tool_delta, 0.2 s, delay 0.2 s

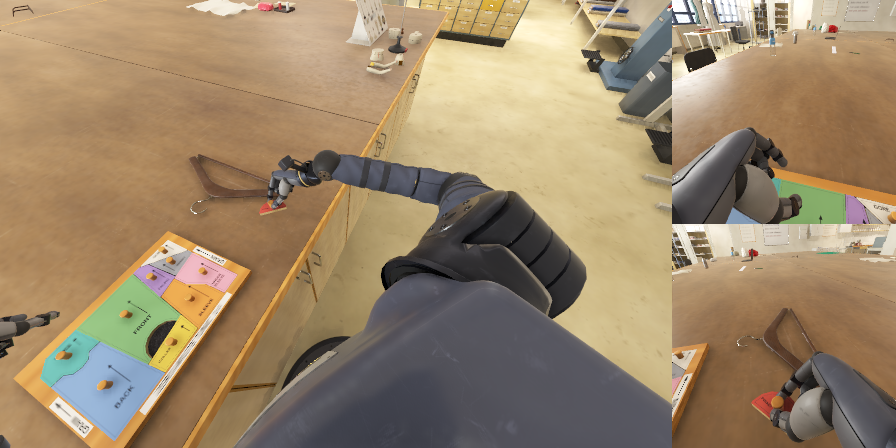R -189 510 431, -50 78 -36, -59 0 81, 3, tips 15 32 124, 16 56 126, 7 45 63, -10 43 56, -22 41 51. L -543 425 88, -6 81 59, 100 0 9, 24, tips 15 -20 124, 15 -74 126, 7 -43 74, -10 -41 66, -21 -39 59. Base. Camera 594, 0 82 57, 100 0 0

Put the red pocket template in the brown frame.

R579461562519501476497t501512497i502488496m500500500r500500500l500500500 L500500500500500500501t500500500m500500500l499500500 B500500500
